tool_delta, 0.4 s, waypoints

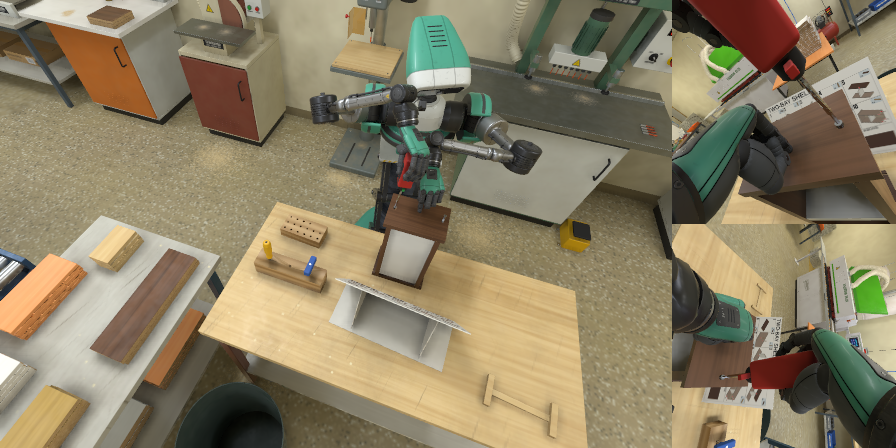R 229 707 725, -28 92 -28, 69 -1 -72, 26, tips 3 30 121, 28 77 125, 3 66 124, -12 62 121, -27 65 109. L 305 858 718, -5 94 -33, 6 33 94, 0, tips 21 -44 80, 17 -50 125, 6 -43 74, -10 -40 66, -22 -39 60. Base. Camera 1209, 2 80 60, 100 -3 0

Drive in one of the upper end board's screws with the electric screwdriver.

R498501512505500502486t517542478i492464489m501488496r500500500l500500500 L499501522496498500500t500500501i499494501m500500500r500500500l500501500 B500500500
